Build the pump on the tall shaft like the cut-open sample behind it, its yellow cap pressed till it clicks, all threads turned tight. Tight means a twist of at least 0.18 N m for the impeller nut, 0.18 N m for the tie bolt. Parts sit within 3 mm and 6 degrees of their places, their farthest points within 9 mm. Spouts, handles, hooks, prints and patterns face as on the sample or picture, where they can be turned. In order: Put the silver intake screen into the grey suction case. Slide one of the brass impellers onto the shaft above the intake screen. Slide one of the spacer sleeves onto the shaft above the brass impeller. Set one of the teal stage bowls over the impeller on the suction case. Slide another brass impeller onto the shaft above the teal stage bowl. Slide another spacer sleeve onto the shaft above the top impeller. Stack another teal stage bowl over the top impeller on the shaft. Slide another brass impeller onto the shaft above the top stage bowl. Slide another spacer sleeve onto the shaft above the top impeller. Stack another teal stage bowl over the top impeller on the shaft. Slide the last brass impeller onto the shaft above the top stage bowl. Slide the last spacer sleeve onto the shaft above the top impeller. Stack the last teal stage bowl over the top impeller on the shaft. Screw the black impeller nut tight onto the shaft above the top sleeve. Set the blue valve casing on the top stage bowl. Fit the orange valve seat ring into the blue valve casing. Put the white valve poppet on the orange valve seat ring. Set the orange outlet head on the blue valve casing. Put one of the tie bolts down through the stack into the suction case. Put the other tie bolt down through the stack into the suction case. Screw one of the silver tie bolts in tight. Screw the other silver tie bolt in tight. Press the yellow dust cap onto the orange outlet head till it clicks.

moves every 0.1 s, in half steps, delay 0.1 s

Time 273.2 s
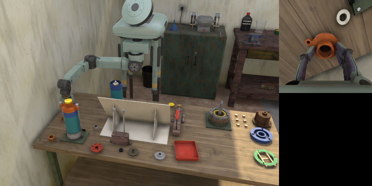C532 R372772615500600500433500426063e403708700

R500500500498500499478
hold
hold
hold
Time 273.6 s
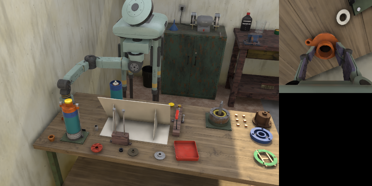C532 R371772615500600500433500426058e403708700

hold
hold
hold
hold
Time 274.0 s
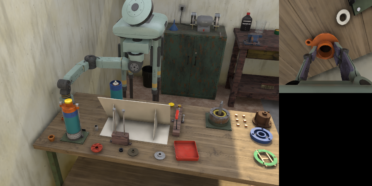C532 R371772615500600500433500426048e403708700

R500500500502500501490
hold
hold
hold
